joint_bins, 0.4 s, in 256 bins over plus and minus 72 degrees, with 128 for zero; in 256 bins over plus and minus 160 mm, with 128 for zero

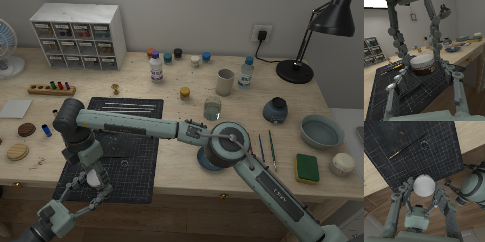R joints 108 3 -99 47 -71 96 125, 668 9 103, 0 0 -100, -99 -15 0, 58. L joints 61 40 -65 78 157 -47 91, 666 15 68, 17 -98 0, -98 -17 0, 73. Torso joints 199. Camera 234 84 755, 49 -45 -75, -67 -74 1

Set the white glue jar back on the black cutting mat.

131 127 129 123 129 132 126 106 128 128 128 128 128 128 128 159 128
